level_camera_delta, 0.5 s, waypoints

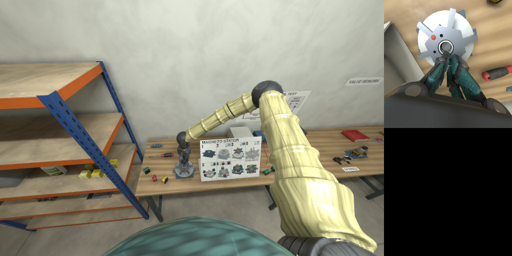R -52 796 542, 0 100 0, -86 0 51, 7. Base. Camera 880, 0 66 75, 100 0 0

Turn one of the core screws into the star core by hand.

R507500490499614500493 B500500500
